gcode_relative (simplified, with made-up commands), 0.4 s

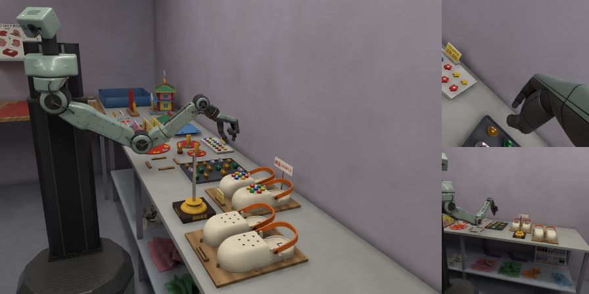R 147 800 132, 13 21 -97, -12 97 19, 8, tips 19 37 149, 21 76 150, 8 53 90, -13 48 80. Base. Camera 1675 102 667, -87 37 -33, 38 93 4

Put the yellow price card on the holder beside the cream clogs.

G91 G1 X-90.1 Y23.5 Z-8.7 A1.0 B2.7 C-0.5 S8.6
